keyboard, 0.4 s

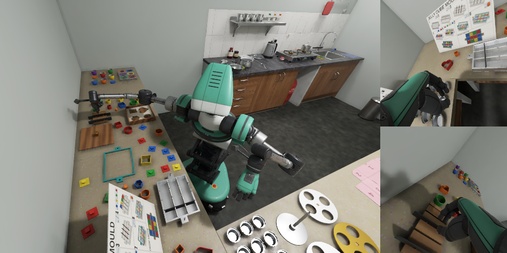R -649 781 1069, -3 100 9, -45 -9 89, 12, tips 15 33 125, 24 60 125, 6 60 126, -10 40 66, -21 39 60. L 259 696 389, 0 100 1, 51 -1 86, 11, tips 15 -34 124, 24 -60 126, 6 -60 126, -10 -40 66, -21 -39 60. Base. Camera 854, 4 64 77, 100 -7 0

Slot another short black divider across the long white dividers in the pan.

B 0 -1 0.0
